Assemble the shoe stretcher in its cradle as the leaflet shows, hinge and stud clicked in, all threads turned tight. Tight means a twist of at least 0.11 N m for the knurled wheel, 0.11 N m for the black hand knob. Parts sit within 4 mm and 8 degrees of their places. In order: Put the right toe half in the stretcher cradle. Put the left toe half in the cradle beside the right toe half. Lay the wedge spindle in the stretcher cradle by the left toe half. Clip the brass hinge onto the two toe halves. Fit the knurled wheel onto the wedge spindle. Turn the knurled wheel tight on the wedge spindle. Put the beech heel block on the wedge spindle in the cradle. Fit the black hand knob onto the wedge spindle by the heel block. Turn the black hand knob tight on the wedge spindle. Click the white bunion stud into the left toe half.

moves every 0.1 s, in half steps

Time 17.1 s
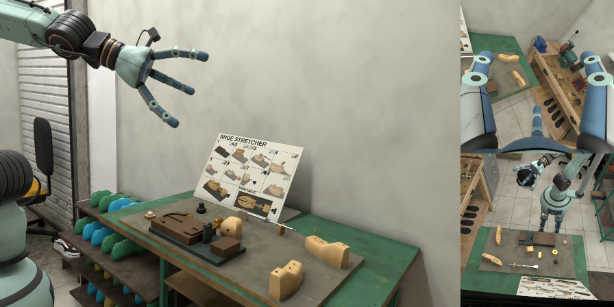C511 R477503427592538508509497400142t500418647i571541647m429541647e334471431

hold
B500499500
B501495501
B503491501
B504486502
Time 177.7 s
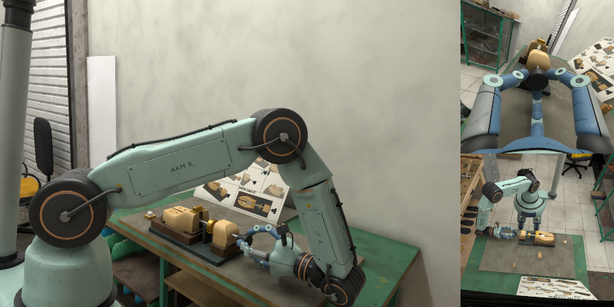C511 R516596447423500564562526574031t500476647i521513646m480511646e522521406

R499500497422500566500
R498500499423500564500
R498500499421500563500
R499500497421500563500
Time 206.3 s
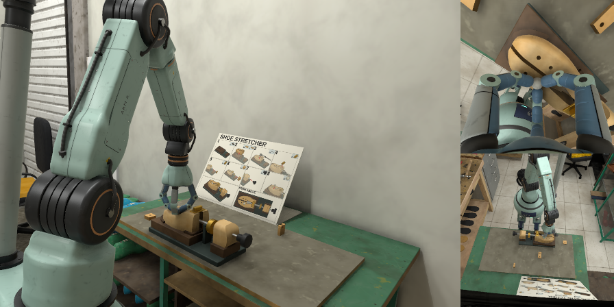C511 R465594485500600500586500449014t500485632i513508632m488507632e452470426

hold
hold
R500504500t500507496i491494494m509495494
R500508500t500512492i484491488m515491488
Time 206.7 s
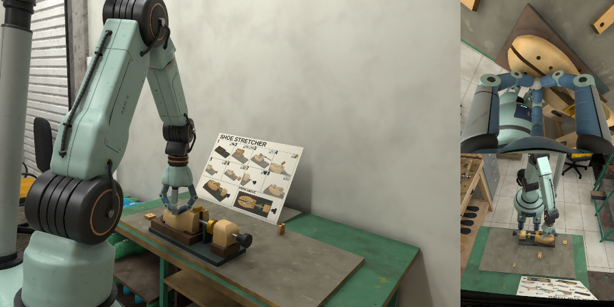C511 R465594485500600500586500449013t500485632i513508632m488507632e452470426

R500512500t500516489i480488483m519489483
R500516500
R500520500t500515490
R501522498i480488483
R501516498m520488484
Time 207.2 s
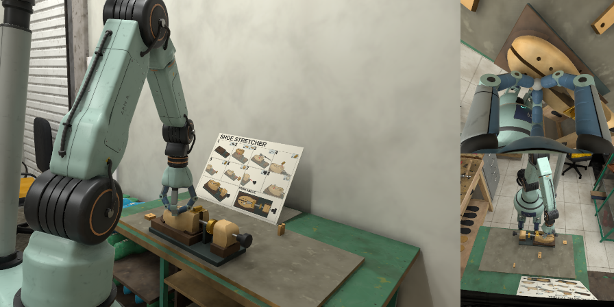C511 R465595485500600501586500449013t500485631i513508631m488507631e452470427

R501508498
R500500500
R500494500
R500492500
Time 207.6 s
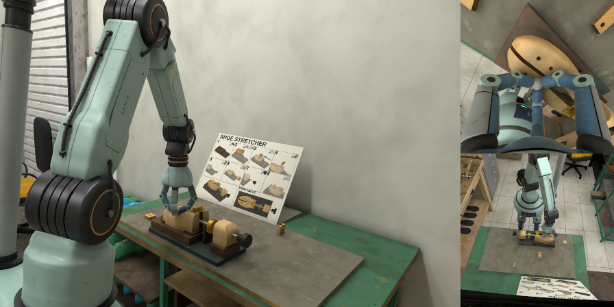C511 R465594485500600500586500449012t500485632i512507632m488507632e452470426

hold
R500498500
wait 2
R500502500
Rt500512492i484491487m516491487
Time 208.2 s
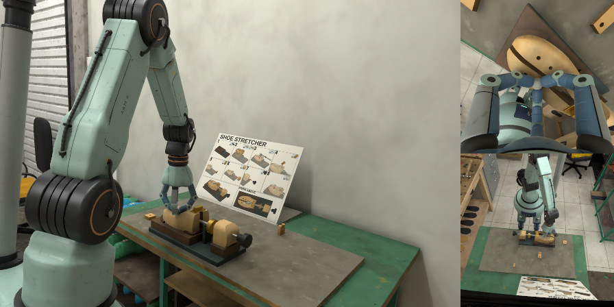C511 R465594485500600500586500449012t500485632i512507632m489507632e452470426

R500502500t500504497i494497496m506496496
Rt500499500i501500500m499500500
Rt500497500i503502500m497502500
Rt500495500i504502500m496502500
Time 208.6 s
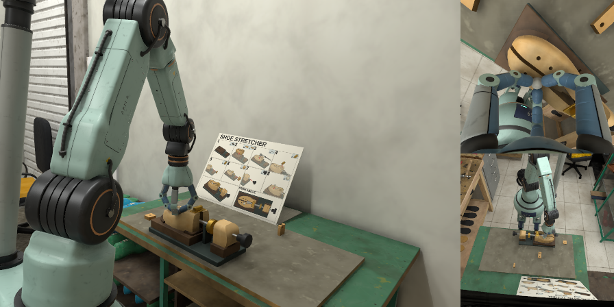C511 R465594485500600500586500449017t500483632i514509632m487508632e452470426

Rm497502500
Rt500498500m497502500
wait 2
Rm498501501
hold
Rm498501501
hold
R500498500t500494500i505503500m492505501
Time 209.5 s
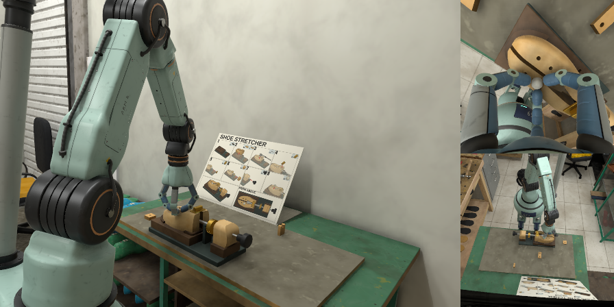C511 R465594485500600500586500449023t500480632i517510633m483510632e452470426

R500486500t500486503i516509506m479512507
R500470500t500483507i515509507m477513508
R499450497503500499500m488507506
R497434492507500499500m499501502
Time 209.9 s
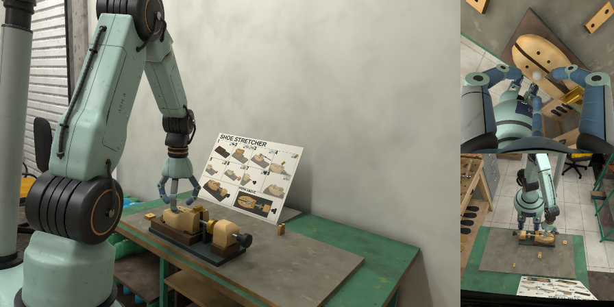C511 R465588485500600501586500449060t500464638i531518639m463521639e451468421

R494424477521500495500m504498500
R489422463532500489500t500498501
R488420456539500488500t500499500i501500500
R488424456540500491500t500501500
